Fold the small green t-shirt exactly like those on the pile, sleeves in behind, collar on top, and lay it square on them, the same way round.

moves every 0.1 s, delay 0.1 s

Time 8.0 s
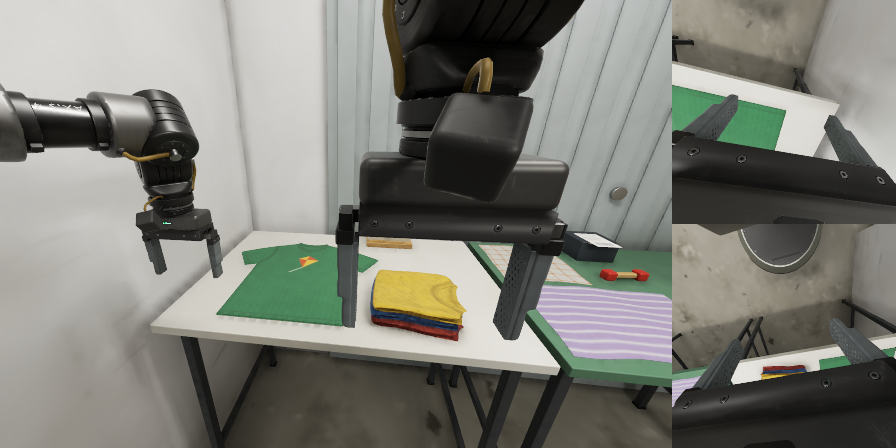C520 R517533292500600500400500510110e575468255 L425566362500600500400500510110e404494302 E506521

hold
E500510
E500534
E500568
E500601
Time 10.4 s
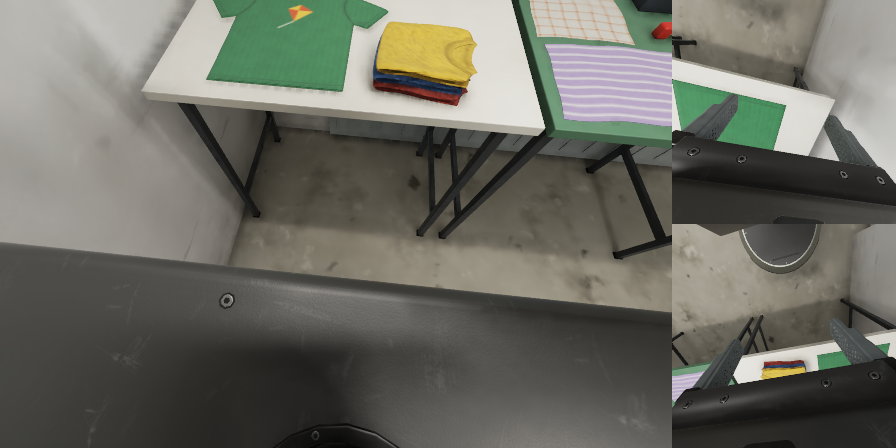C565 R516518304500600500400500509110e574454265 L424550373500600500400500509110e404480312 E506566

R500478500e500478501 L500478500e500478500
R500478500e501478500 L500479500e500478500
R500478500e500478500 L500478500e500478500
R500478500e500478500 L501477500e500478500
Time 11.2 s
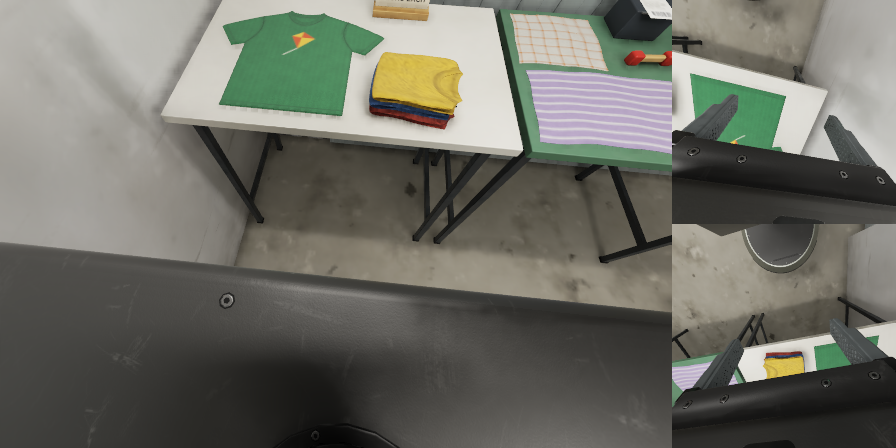C565 R516518304500600500400500509110e574454265 L424550373500600500400500509110e405480312 E506566

R500477500e500478500 L500477500e500478500
R500480500e501479501 L500479500e499479500
R500484500e503480504 L500484500e497481501
R500491500e503486505 L500491500e497487501
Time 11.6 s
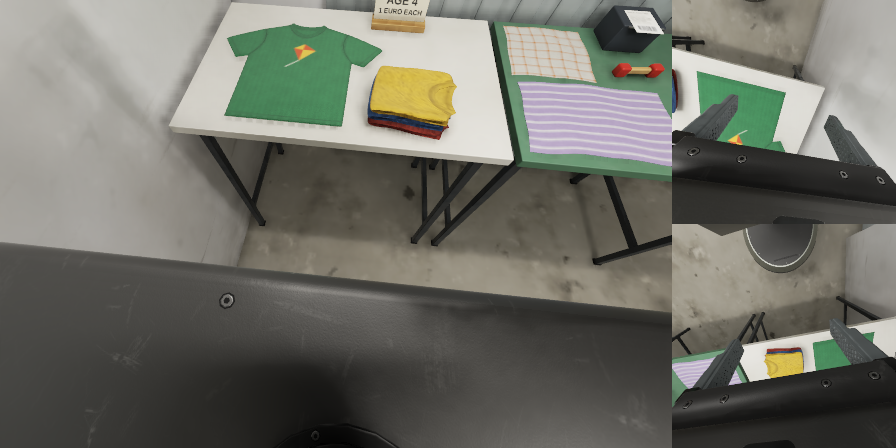C565 R516518304500600500400500509110e574454265 L424550373500600500400500509110e405480312 E506566

hold
hold
hold
hold
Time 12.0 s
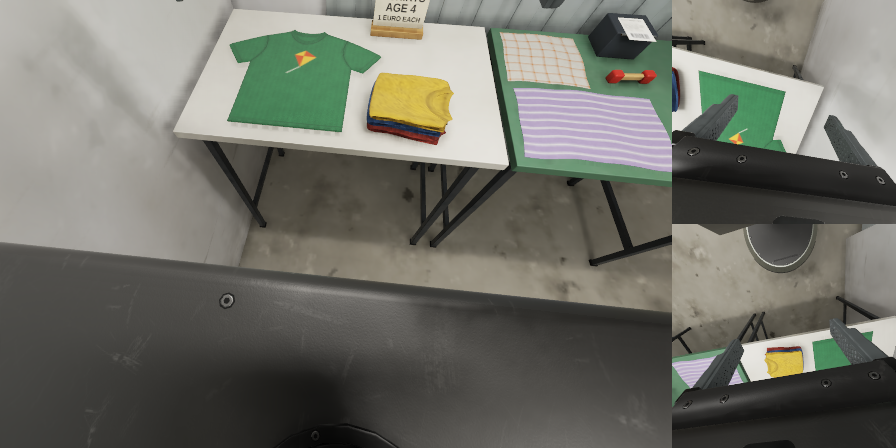C565 R516520304500600500400500509110e575454267 L424552373500600500400500509110e404481313 E506566

R500499499
hold
R502501502500504500500 L503501498500504500500
R505503504500508500500 L505502497500508500500
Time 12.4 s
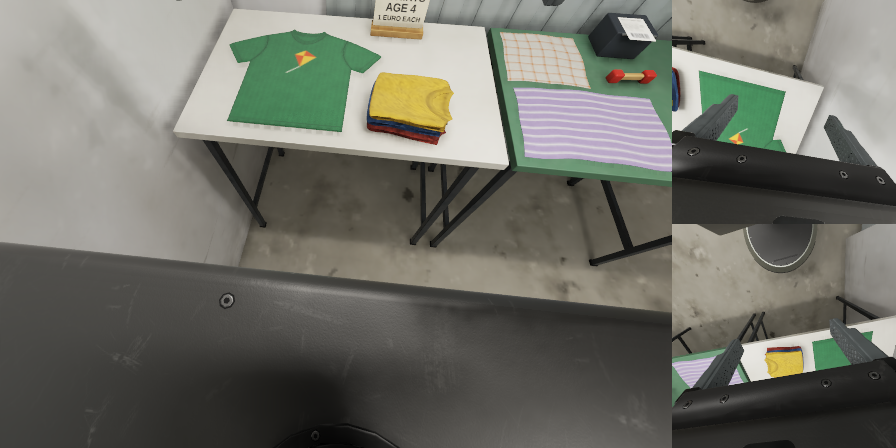C565 R516519304500600500400500509110e575454267 L424552373500600500400500509110e404480313 E506566

R509505507500513500500 L509504495500513500500
R512506509500517500500 L512505493500517500500
R513507510500519500500 L514506492500519500500
R513507510500520500500 L514507492500520500500
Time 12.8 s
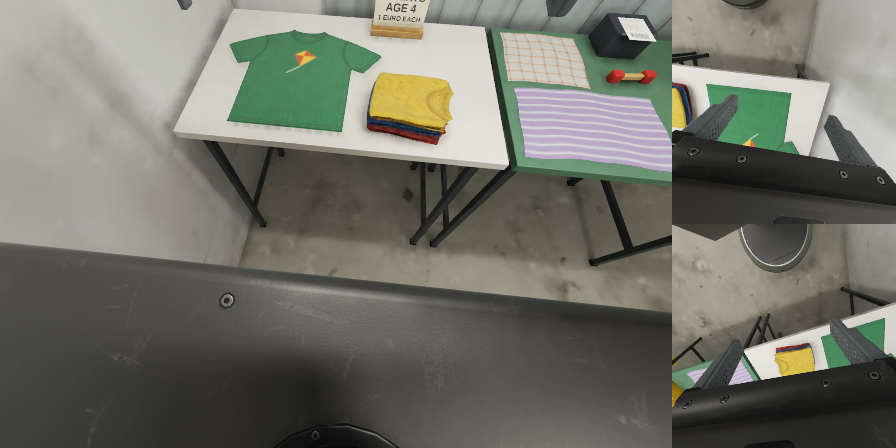C565 R519521306500600500403500526110e577455269 L427554371500600500403500526110e403480312 E506566

R512507510500520500500 L514507492500520500500
R512508510500520500500 L513506492500520500500
R512508509500520500500 L513506493500520500500
R513507509500520500500 L514506493500520500500e503497498
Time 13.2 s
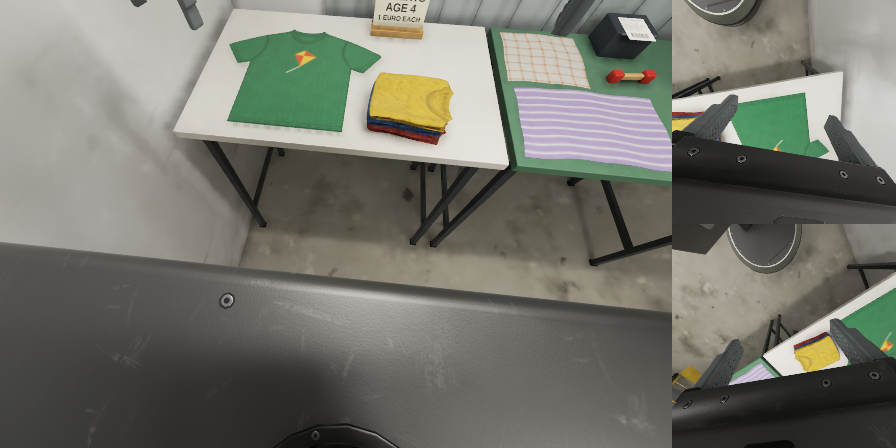C565 R524525311500600500415500552110e581457273 L433556368500600500415500552110e403480312 E506566

R513507510501519500500 L515506492500520500500e504497498
R513508510501519500500 L514506492500519500500e501501501
R512508510500520500500 L514506492500519500500e498505505
R512508509500520500500 L513507493500519500500
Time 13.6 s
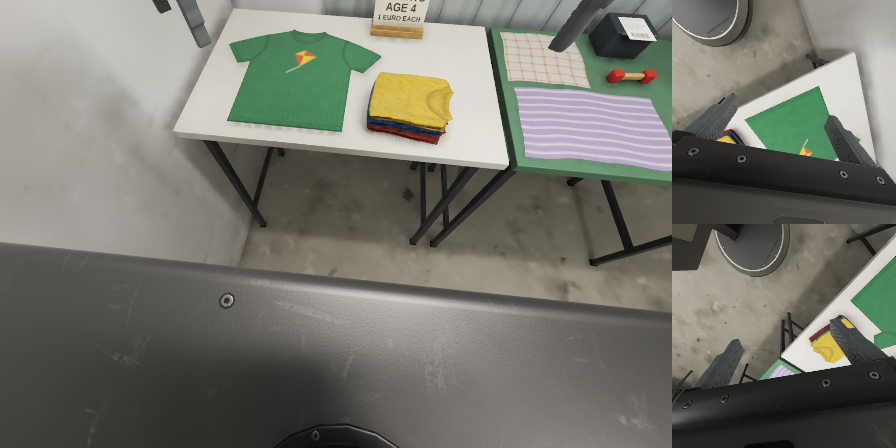C565 R530528315500600500432499574110e585460277 L439559365500600500433500574110e404479312 E506566

R512508510500520500500 L513507493499520500500
R513508509500520500500 L513506493500520500500
R513508510500520500500 L514506492500520500500
R513508509500519499500 L514506492500520499500
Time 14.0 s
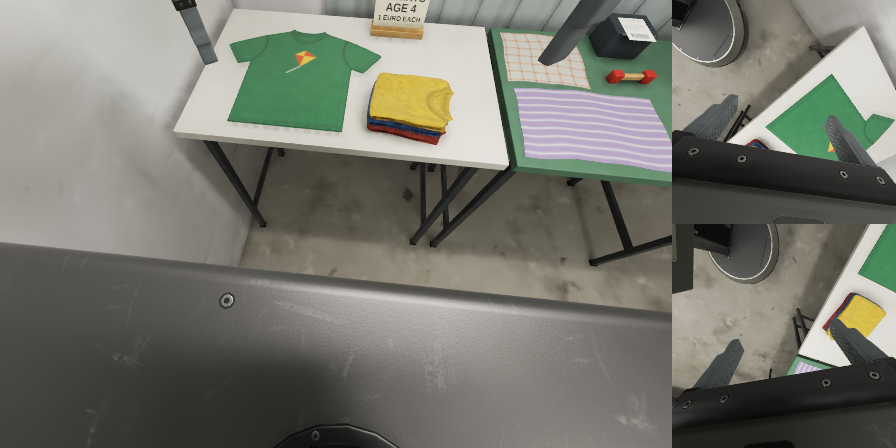C565 R535531319499600500456500590110e589462280 L444562362499600500456500590110e405481313 E506566

R512508510500519499500e506504503 L514507492500520499500e503504505
R512508510500520500500e505501498 L513507493500520500500e502506506
R513508509500520500500e506502498 L513507493500519500500
R513508509500520500500e507504502 L514506493500520500500
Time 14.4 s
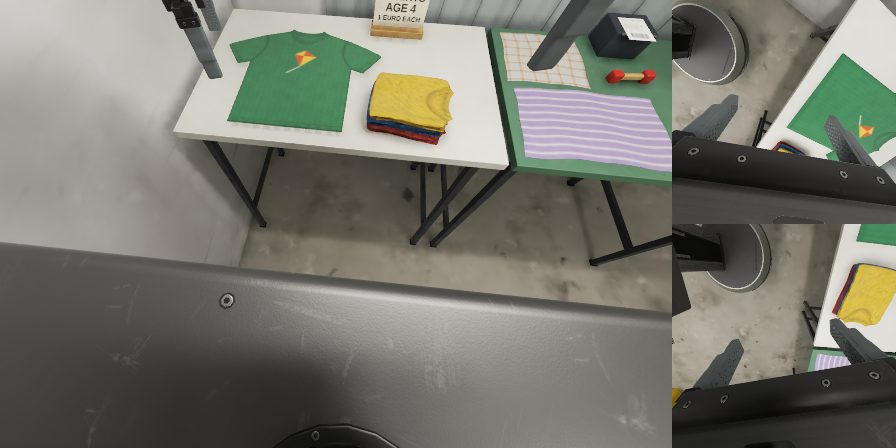C565 R540535323500600500483500599110e591464282 L450565359500600500483500599110e406482315 E506566

R513508509501519500500 L515505493500520500500
R513509509501519500500 L515506493500520500500
R513509509500520500500 L514507493500519500500
R513509509500520500500 L513507493500519500500
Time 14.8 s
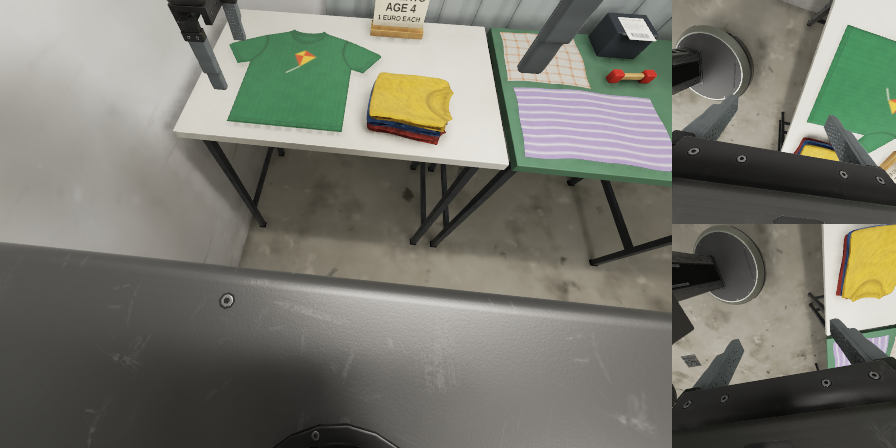C565 R545538327500600500511500599110e594466284 L456567356500600500512500599110e409482316 E506566

R513509509500520500500 L513506493500520500500
R513509509500519500500e504501499 L514506493500520500500
R513508509500519500500e502499498 L514506493500519500500
R512508508500520500500e504502501 L514506493500519500500
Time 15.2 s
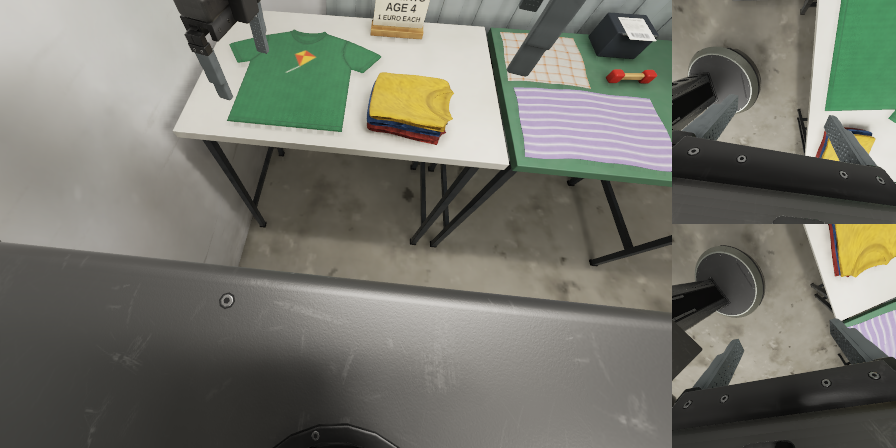C565 R550542331500600500539500592110e597469285 L461570353500600501539500592110e412482317 E506566

R512509508500520500500 L513506494500520500500
R513510509500520500500 L514506494499520500500
R514509509500519500500 L514506493499519500500
R513509509500520500500 L514506493500520500500e511498501
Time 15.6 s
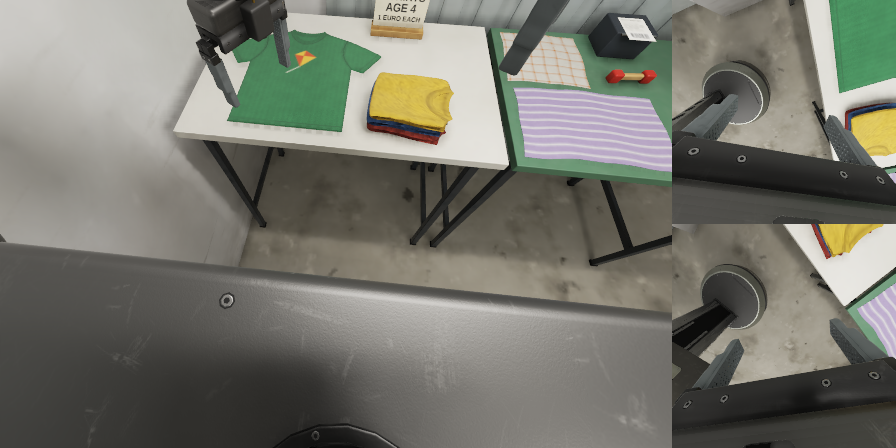C565 R555546334500600500563500578110e599471287 L467573351500600500563500578110e416482319 E506566

R512509509501520499500 L513506493500520500500e511498500
R512509509501520499500 L513506493500520500500e512499501
R512509509500519500500 L513507493500519499500e511500502
R512509509500519500495 L513507494500519499495
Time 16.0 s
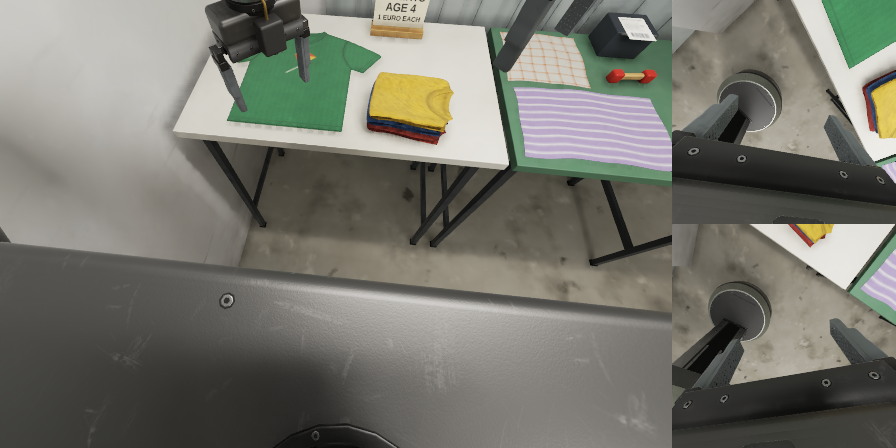C565 R561549338500600500583500556110e602474290 L473575348499600500582500557110e421481320 E506566

R513509509500519500500 L513506494500519500500
R512508509500519500489 L513506493500520500489
R512509509500520500500e502503502 L513506493500520500500
R511509509500520500495e500500500 L513506493500519500495
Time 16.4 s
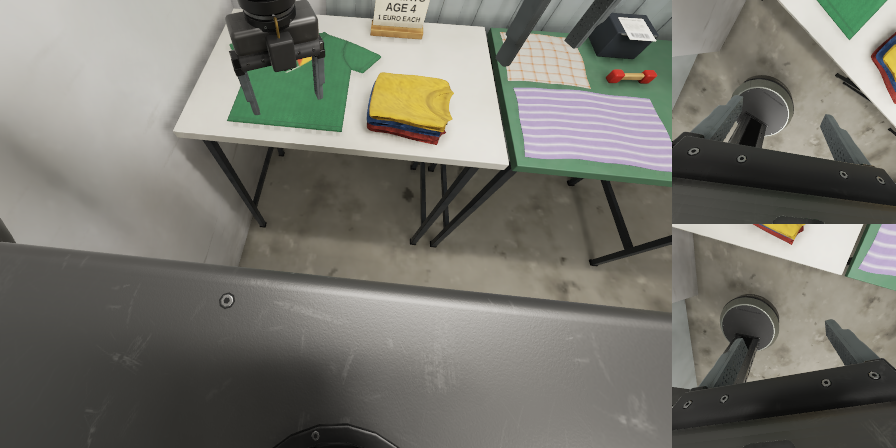C565 R566553342500600500595500532099e605477292 L478578346500600500595500531099e426482320 E506566

R511508509501520500500e502502501 L513506493500519500500
R512509508500519500494 L513506493500520500494
R512509509500519500500 L513506494500520500500
R512509510500520500494 L513507494500520500494
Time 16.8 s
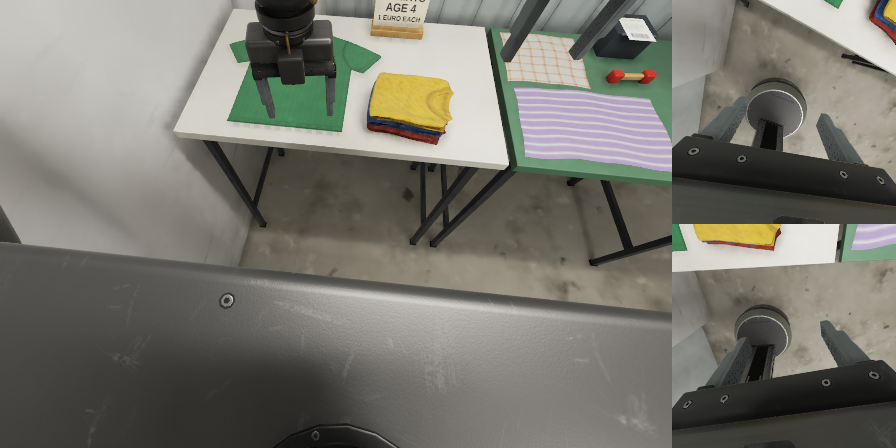C565 R570557346500600500600500504088e606479293 L484581343500600500600500504088e431482321 E506566

R512509509500520500500 L512507493500520500500
R511509509500520500494 L512506493500520500494
R511509509500520499500 L512506493500519499500
R511509509500519499495 L512506493500519499495e513500499
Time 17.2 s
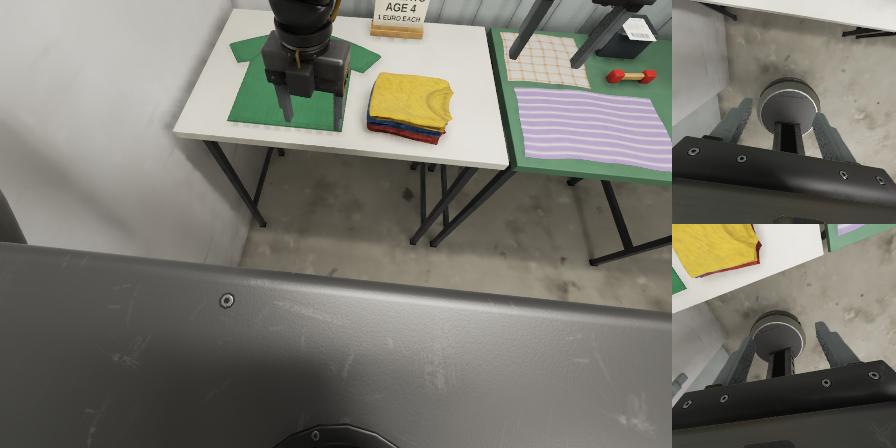C565 R575561350499600500597501475076e608482296 L489583340499600500597501475076e436483322 E506566

R511509509500519500500 L512506494500519500500
R511509509501520500494 L512506494500520500494
R512509509501520500500 L512507493500520500500
R511509509500520500494 L512506493500520500494
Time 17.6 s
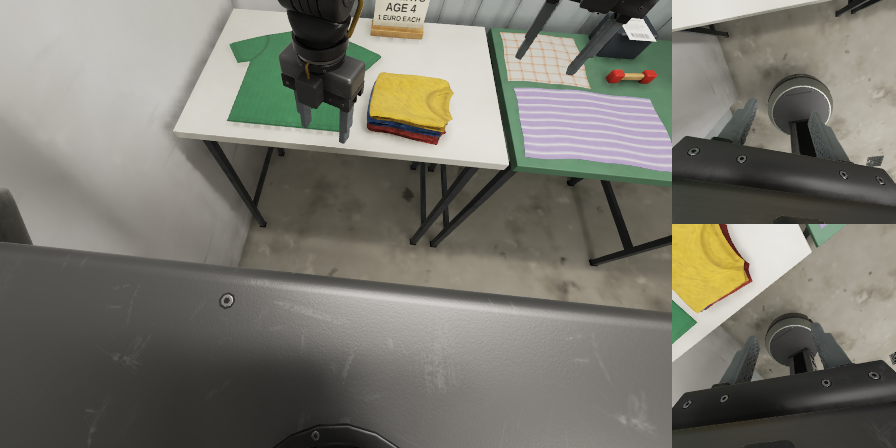C565 R580564354500600500586500449065e609486299 L494586338500600500586500449065e442483322 E506566

R511508509500520500500 L512506493500520500500
R510509509500519500497 L512506494500519500497
R509507508500516500500e500504504 L510506495500516500500
R507505506500512500500 L507504496500512500500
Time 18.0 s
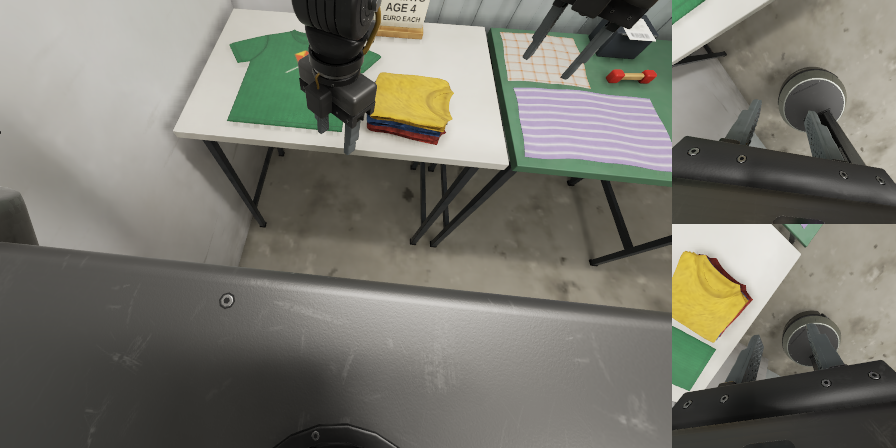C565 R584568357500600500568500427056e611490301 L499589335500600500569500427056e447484322 E506566

R503502503 L503502497500507500500
R500501500500502499500
hold
hold
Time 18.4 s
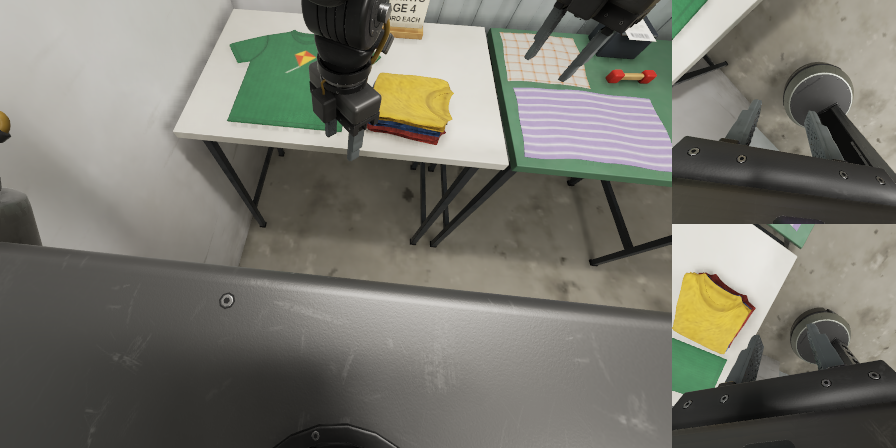C565 R586570359500600500560500420056e610491302 L501590334499600500560501420056e449484322 E506566

hold
B502500499
B509500494
B520500486
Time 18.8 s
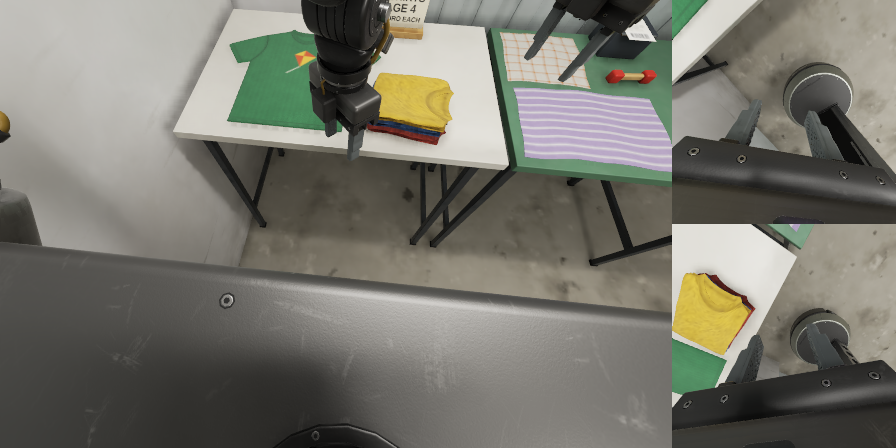C565 R586570359500600500560500420056e610491302 L501590334500600500560500420056e449484322 E506566

B531499477
R502503504 L502502504 B542499469
R503503503 B551498464
B558498460
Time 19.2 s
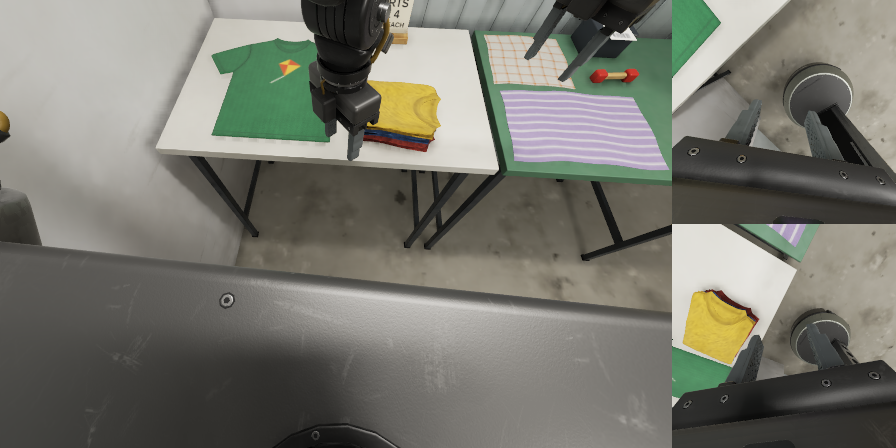C565 R586569359500600500560500420056e611491303 L501590334500600501560501420056e450484323 E506566

R501500500 B564497455
L501500500 B567497453
B569497451
B569497452
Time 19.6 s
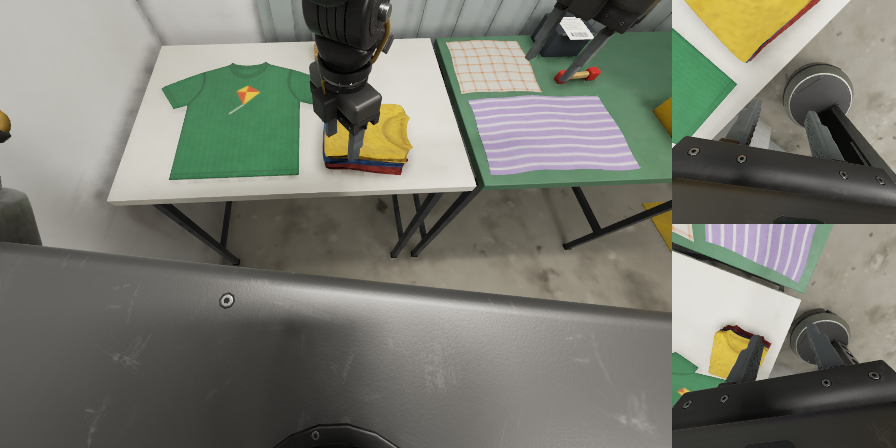C565 R586570359500600500560500420056e611491302 L501590334500600500560500420056e450484322 E506566

B567497452
B564497455
B557498460
B550498465
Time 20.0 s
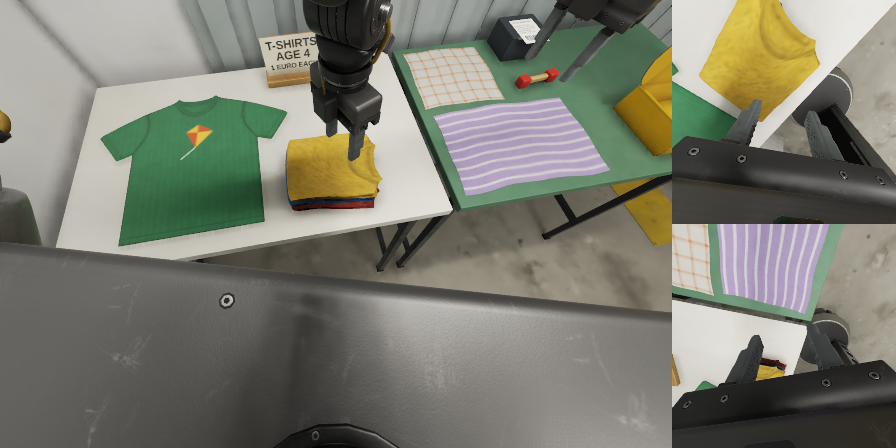C565 R586570359500600500560500420056e611491301 L501590334500600500560500420056e449484322 E506566

B541499471
L499499498 B531499479
B519499487
R498498498 B508499494
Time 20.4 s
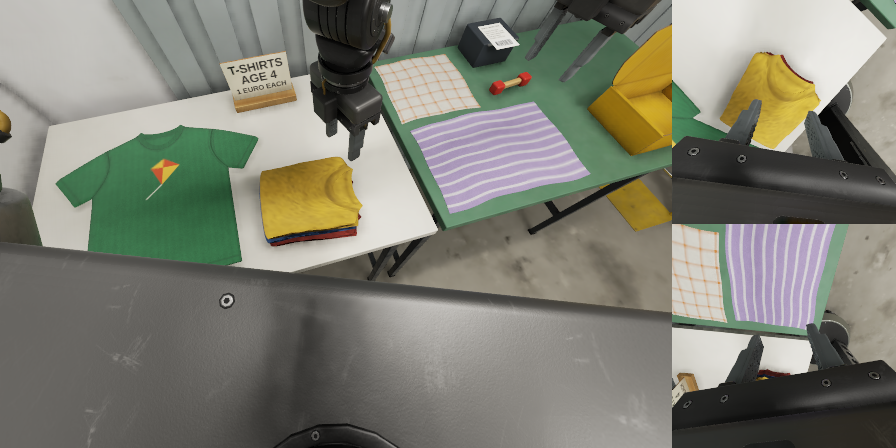C565 R586570359500600500560500420056e610491301 L501590334499600500560500420056e449484321 E506566

L498498497 B502500503
B501500511
B502500519
B502500527
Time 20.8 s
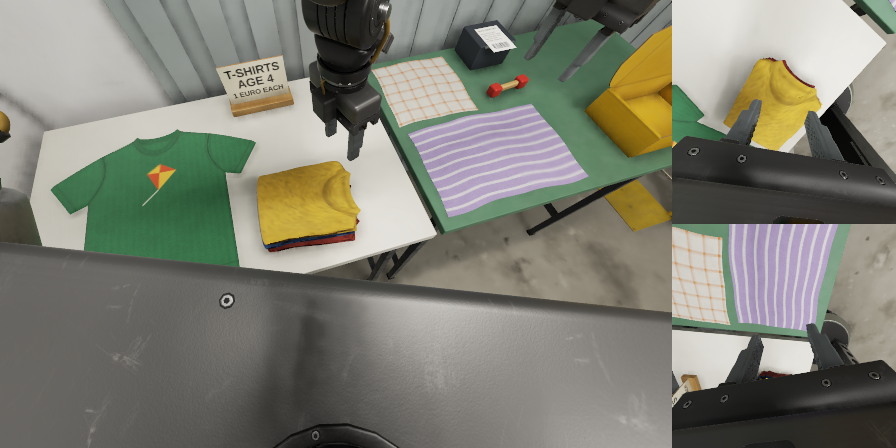C565 R586570359500600500560500420056e610491303 L501590334500600500560501420056e449484323 E506566

R499501502 B503500536
L499500500 B504500544
B505500551
R498499500 L498500500 B505500557
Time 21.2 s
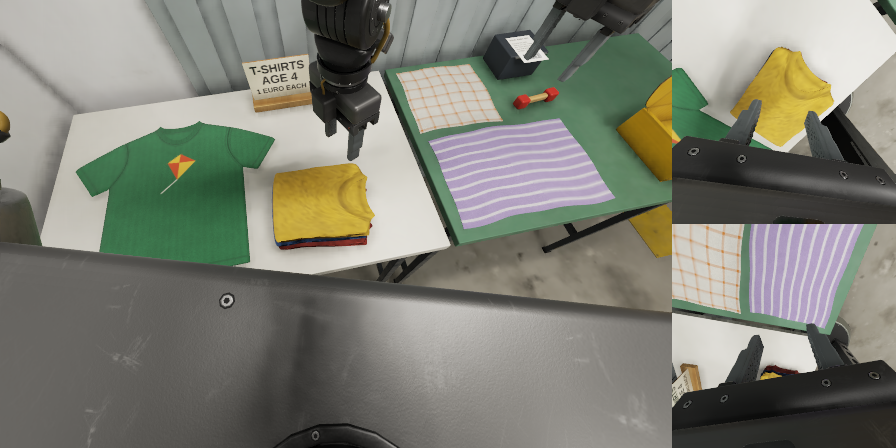C565 R586570359500600500560500420056e610491302 L501590334499600500560501420056e449484322 E506566

R499500501 B506500564
L499500500 B506500569
R499500500 B507500574
B508500578
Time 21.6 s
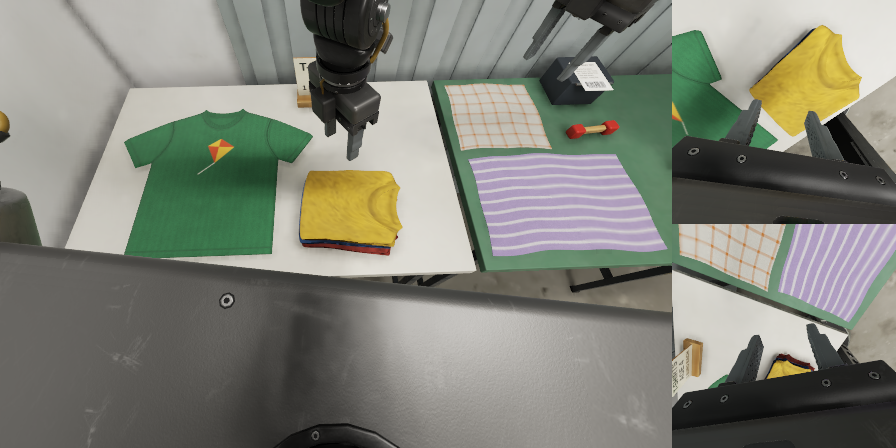C565 R586570359500600500560500420056e610491302 L500590334500600500560500420056e449484322 E506566

B508500582
R499500501 L499500500 B508500585
B508500587
B509500588
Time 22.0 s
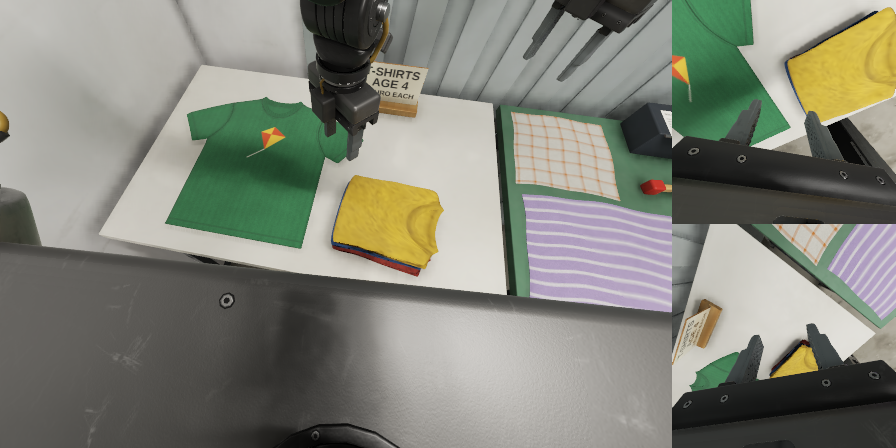C565 R585570359500600500560500420056e610491302 L500590334500600500560500420056e449484322 E506566

L499500499500499500500 B509500589
B508500587
L500500500 B508500586
B508500583
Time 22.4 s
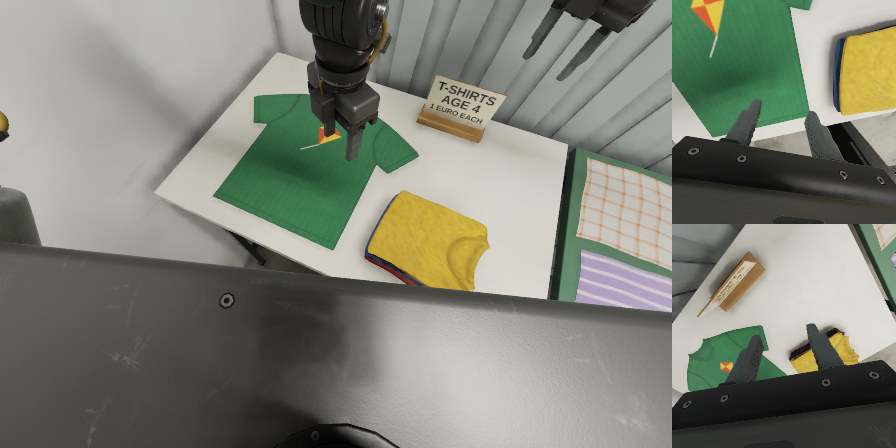C565 R585570359500600500560500420056e610491302 L500590334500600500561500420056e449484322 E506566

B508500581
B507500577
B507500571
B507500566
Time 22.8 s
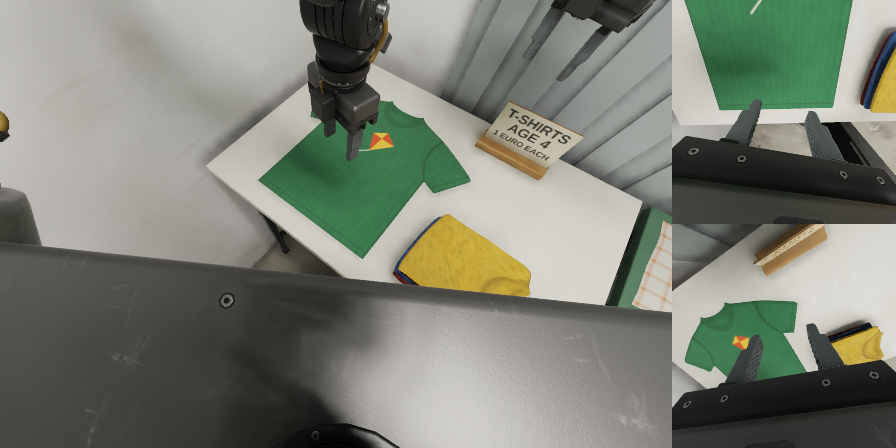C565 R585570359500600500560500420056e610491302 L500590334500600500561500420056e449484322 E506566

B506500560
R501499499 B505500554
B505500546
L501499499 B504500537
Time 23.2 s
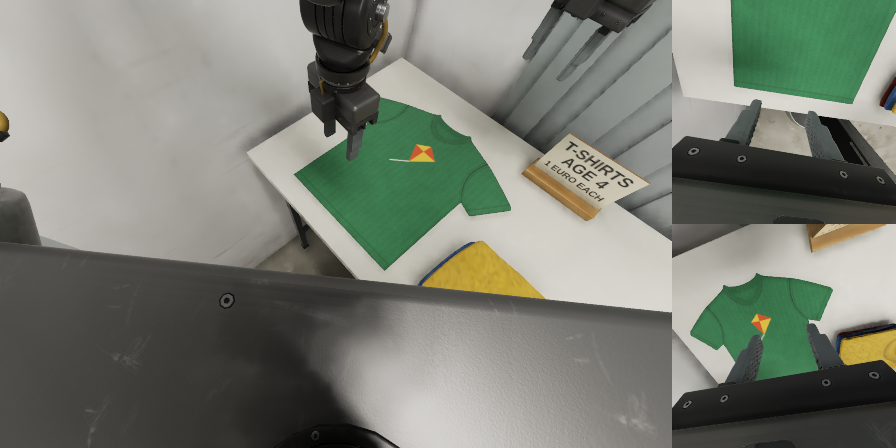C565 R585570359500600500560500420056e610491302 L500590334500600500561500420056e449484322 E506566

R501500499 L502500499500501500500 B503500530
B502500522
R501500499 B502500512
R502500499 B501500504
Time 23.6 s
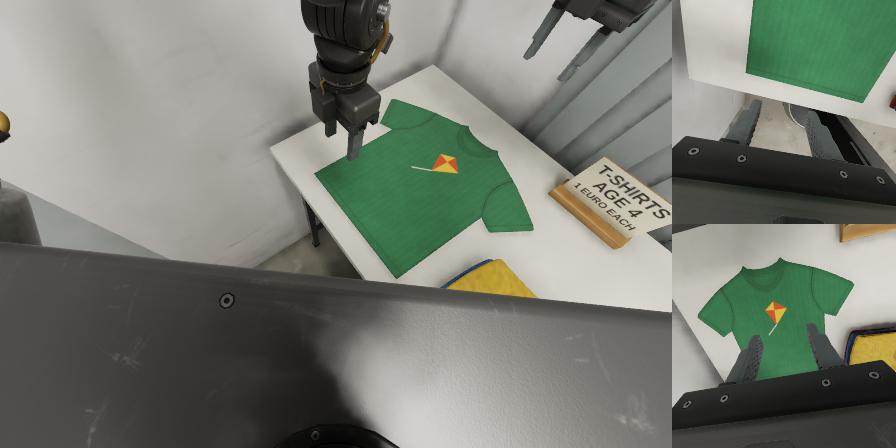C565 R586570359500600500560500420056e610491302 L501590334500600500560500420056e449484322 E506566

L501499500
R501500499
hold
hold
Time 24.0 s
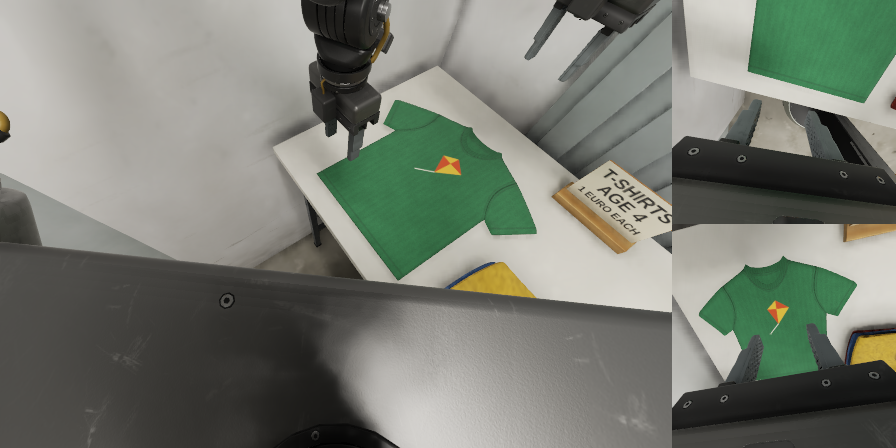C565 R586570359500600500560500420056e610491302 L501590334500600500560500420056e449484322 E506566

hold
E489493
E465477
E437458
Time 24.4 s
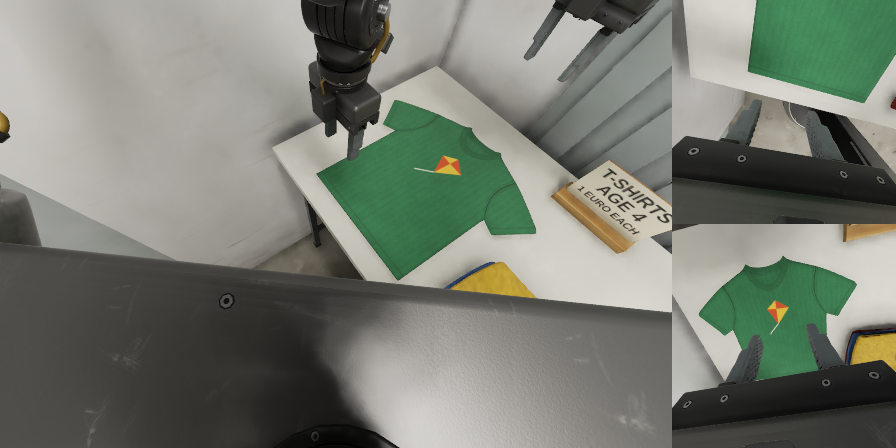C565 R585570360500600500561500420056e610491303 L500590334500600500560500420056e449484322 E506566

E421447
E427451
hold
hold
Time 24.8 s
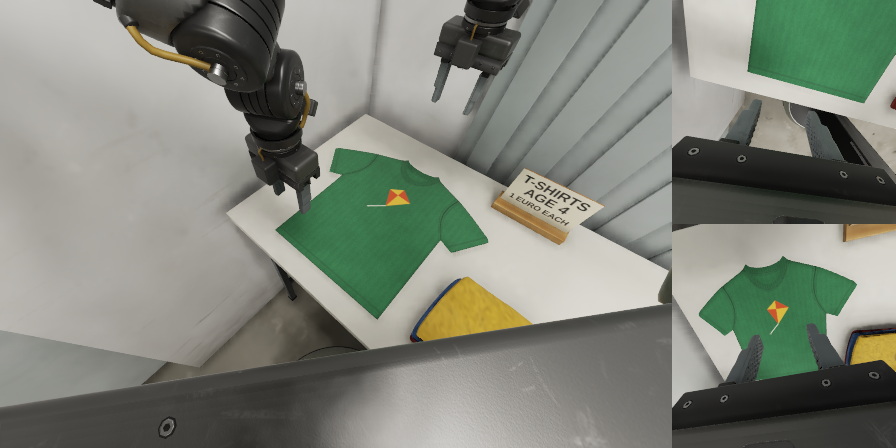C554 R549572375500600500580500440056e588494327 L474592327500600500580500440056e428487301 E490555

hold
R499500500
hold
hold
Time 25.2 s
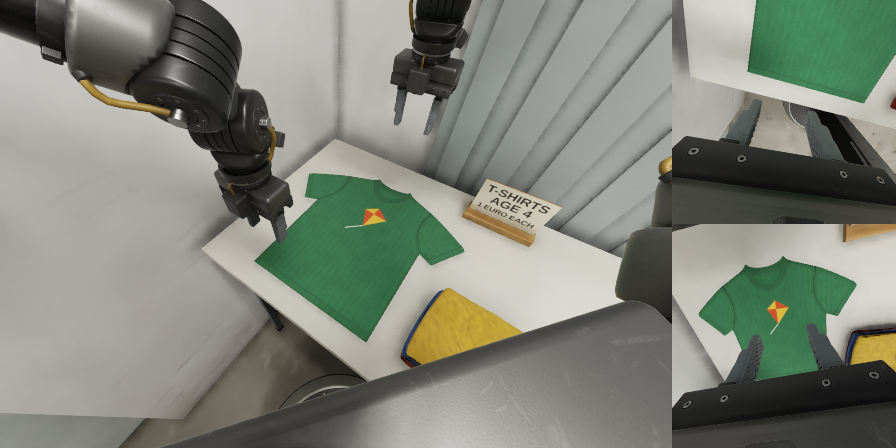C551 R538573377500600500585500447056e581494333 L467593324500600500584500446056e423488294 E485552

hold
R496506506 L499501500
R491515513501500500500 L498503501
R485526521501501499500 L497507503500501500500
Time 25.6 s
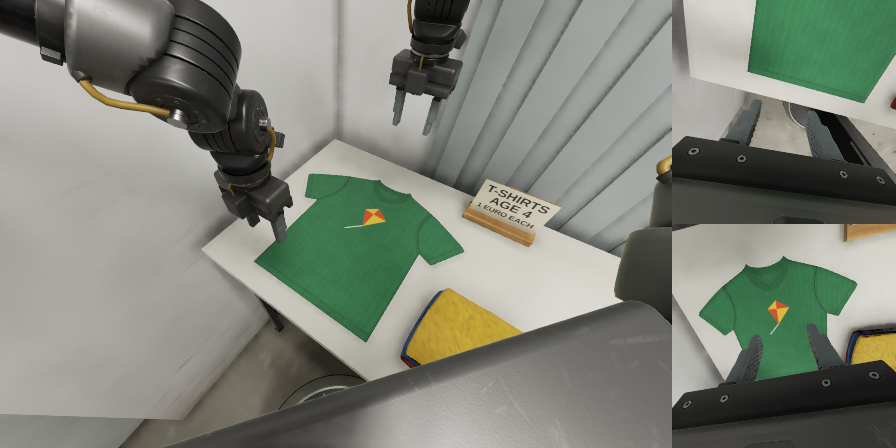C551 R537574378500600500585500447056e579495334 L467593324500600500584500446056e423488294 E485552

R482533526502501499500 L496510504
R481537528502501499500 L496515504
R483538526502501499500 L497518503500501500500
R484539524502501499500 L498521502
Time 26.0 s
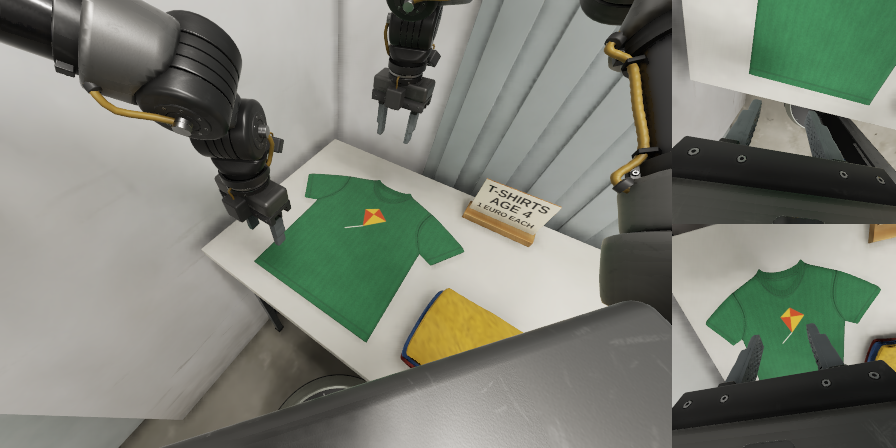C551 R530586388501600502584500446056e570503340 L466597325500600500584500446056e422490296 E485552

R485540523503501499500 L498524503500501500500
R487540522503501499500 L498527503
R488542521503501499500 L498529502500501499500
R489542519e479537510 L498530502
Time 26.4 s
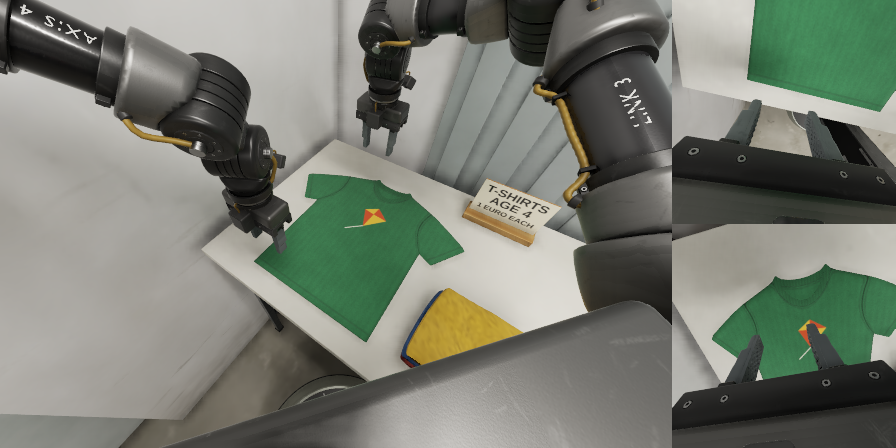C551 R524602397503600504583500444056e558516346 L465607326500600499583500445056e423497301 E485552

R490543517502501499497e479542509 L498531502501501500497
R492544515502501499500e479543507 L498535502e499531515
R494544513502500499496e479542504 L499539501e494541517
R495537510 L499536501e494537514
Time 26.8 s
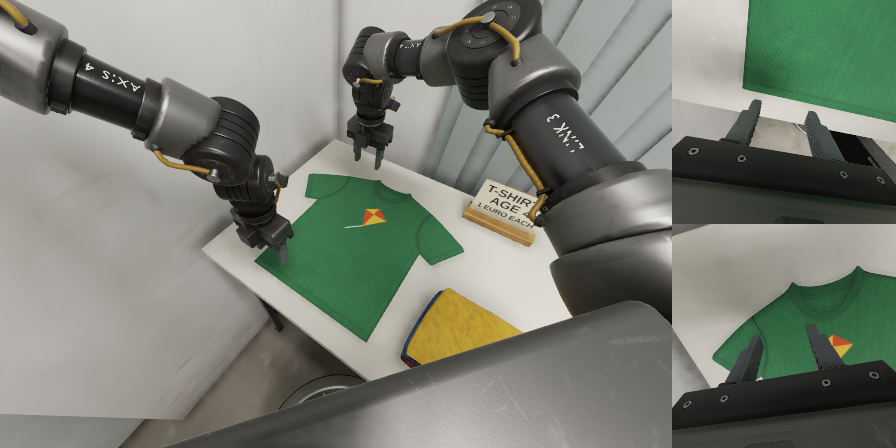C551 R520620404505600506582500443053e549532350 L464620327500600500582500443053e422508307 E485552

R496527507 L499528501e499526509
R499514503 L500515500
hold
hold
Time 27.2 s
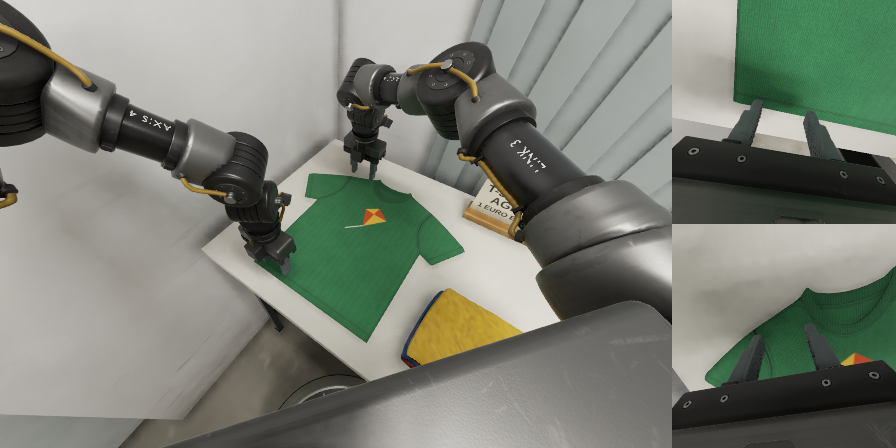C551 R519632407505600507583500444052e544543350 L464632327500600500583500444053e422519311 E485552

hold
hold
R500503501 L500503500
R500506500 L500506500
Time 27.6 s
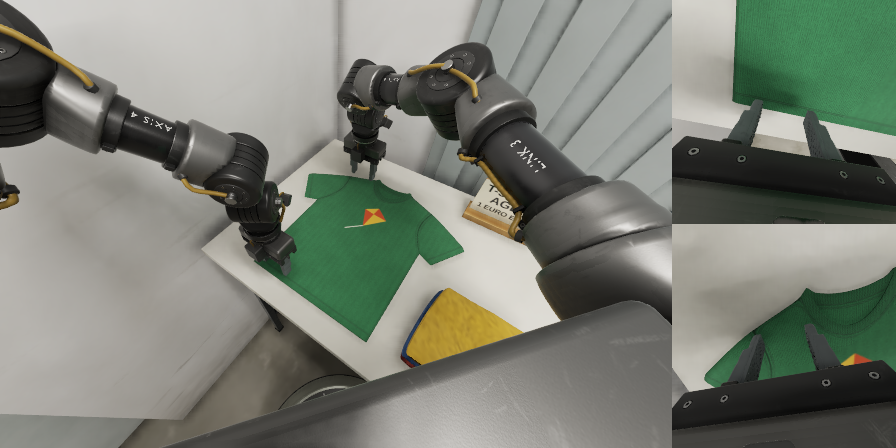C551 R519632407505600508583500444052e544543350 L464632327500600500583500444053e421519311 E485552

R500511499 L500510500
R500513500 L500513500e497516504
R500514501 L500514499e494518504
R499513500e497515499 L500514499e495520504
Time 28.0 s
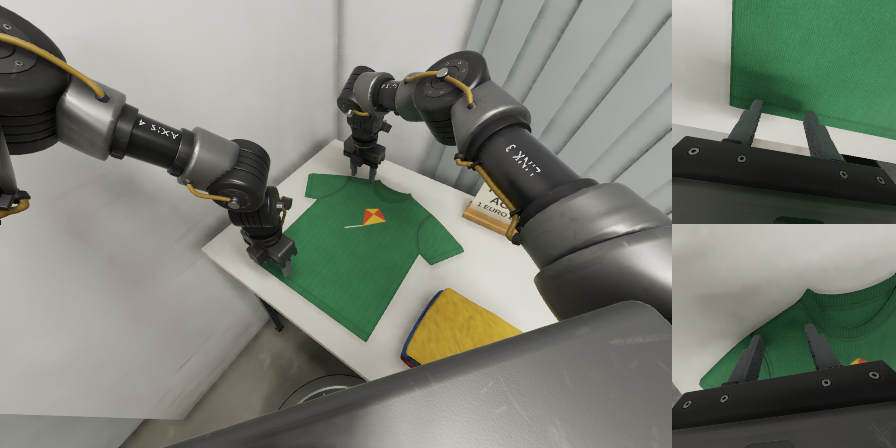C551 R519636407505600508583500444052e543546350 L464636328500600500582500443053e421523312 E485552

R499511499e496515499 L500511500e498513502
R500507500e497511499 L500508500
L500504500500500500497
R501503500 L500503500500500500496
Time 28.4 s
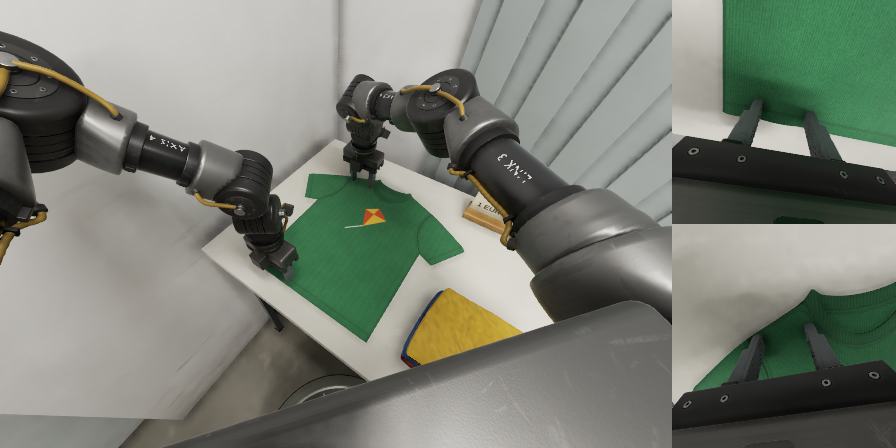C551 R518640407505600508583500444052e542551350 L464640327500600500583500444053e420529313 E485552

L500503500499500500509
hold
L500503500500500500500
hold
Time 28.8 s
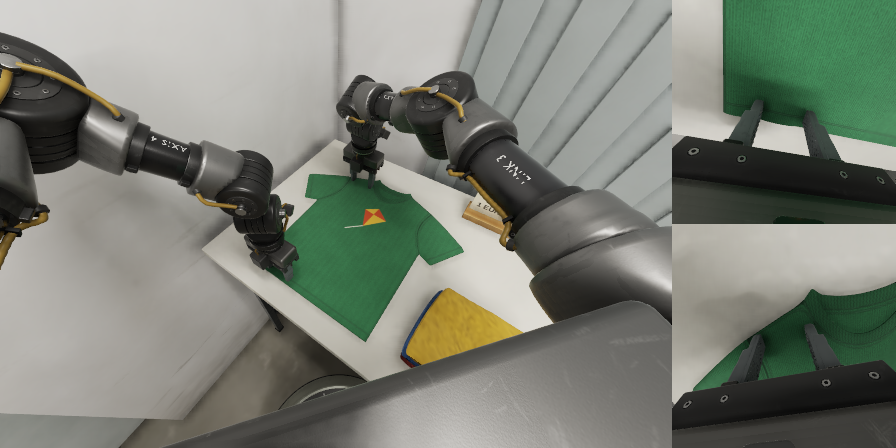C551 R518640408505600508583500444052e541551350 L464640328500600500583500444051e420529314 E485552

hold
R500502500499500500490 L499503500500500500490
R500502500499500500490 L499503500500500500490
R500503500500500500490 L499503500500500500490
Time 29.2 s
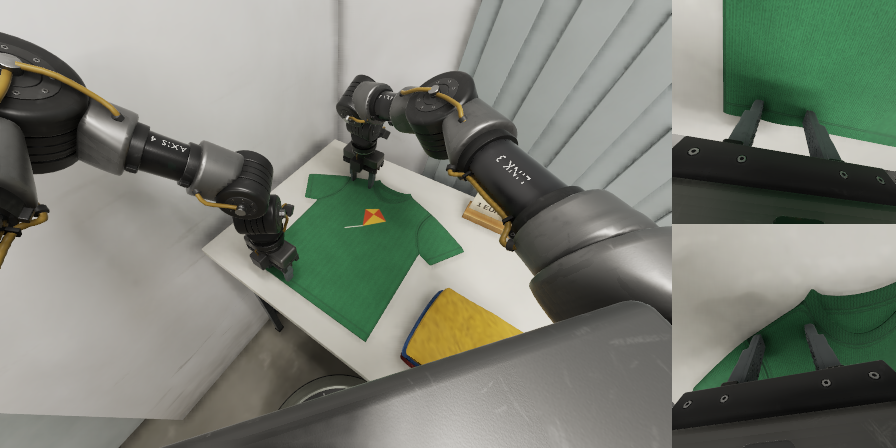C551 R518640408505600507583500444052e541551350 L464640328500600500582500443047e420529314 E485552

R500502500500500500504 L500503500500500500504
R500502500500500500500
hold
L499503500
